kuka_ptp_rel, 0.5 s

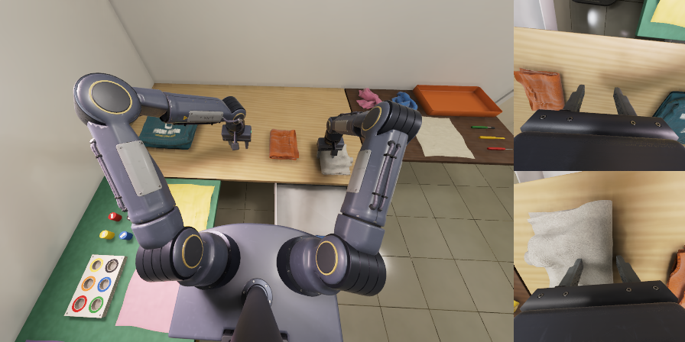R joints 8 61 -10 71 -25 45 5, 575 -329 795, 0 -12 -99, 0 99 -12, 63. L joints 6 46 30 97 124 -54 -127, 512 104 933, 14 0 -99, -1 100 0, 54. Torso joints 549. Base. Head 3 60. Camera 40 3 1545, 49 3 -87, 5 -100 0

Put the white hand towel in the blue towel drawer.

R: PTP_REL {A1 0.53, A2 2.02, A3 -0.12, A4 -1.10, A5 -0.04, A6 -1.03, A7 0.09}
L: PTP_REL {A1 -0.02, A2 0.04, A3 0.00, A4 -0.05, A5 0.00, A6 -0.03, A7 -0.01}
